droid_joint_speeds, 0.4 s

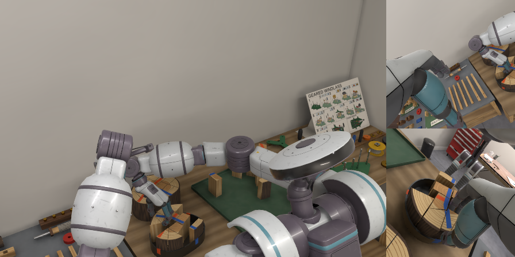R joints 113 -11 -97 53 119 -111 -135, 650 228 109, -2 0 -100, -92 -38 2, 53, tips 21 21 153, 30 94 155, 6 95 154. L joints 107 94 -31 122 100 -100 31, 433 476 516, 0 0 -100, -100 0 0, 119, tips 21 14 152, 30 -130 154, 6 -130 154. Torso joints 460. Base. Camera -606 812 1368, 73 -44 -52, -52 -85 -1

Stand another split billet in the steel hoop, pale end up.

[0.00, 0.00, 0.00, 0.01, 0.00, 0.00, 0.00, 0.53, -0.002, -0.050, 0.008, -0.001, 0.033, 0.005, 0.001, 0.020, 0.002, 0.00, 0.00, 0.00, 0.00, 0.00, 0.00, 0.00, 0.00, 0.000, 0.000, 0.000, 0.000, 0.000, 0.000, 0.000, 0.000, 0.000, 0.000, 0.000, 0.000, 0.000]
